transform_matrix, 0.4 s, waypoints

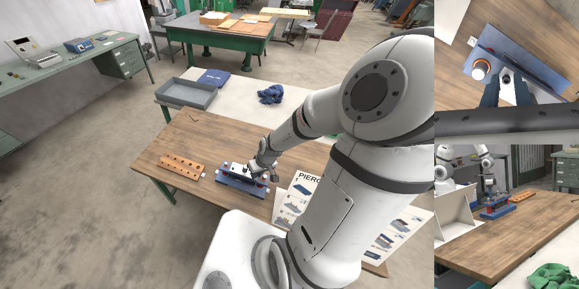R 349 146 142, -1 2 -100, -67 74 2, 21. Base. Camera -8 182 766, 56 26 -78, 42 -91 0
matrix: -0.740 -0.672 -0.013 0.349 -0.672 0.740 0.020 0.146 -0.004 0.024 -1.000 0.142; gripper: 0.021
base: 0.000 0.000 0.000

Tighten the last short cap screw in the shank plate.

matrix: -0.336 -0.942 -0.008 0.350 -0.942 0.336 -0.004 0.147 0.006 0.007 -1.000 0.144
